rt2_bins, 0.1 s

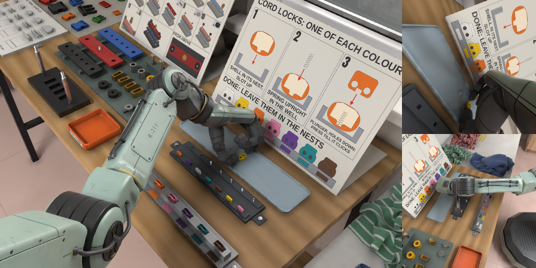R 770 -17 7, -19 -51 -84, 94 -35 0, 12, tips 22 35 128, 23 79 131, 8 53 89, -14 49 79. Base. Camera 162 -255 713, 62 36 -70, 49 -87 -1

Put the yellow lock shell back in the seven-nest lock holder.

0 128 128 128 128 128 128 244 128 130 128 128 127 128 128 128 128 128 128 128 128 128 128
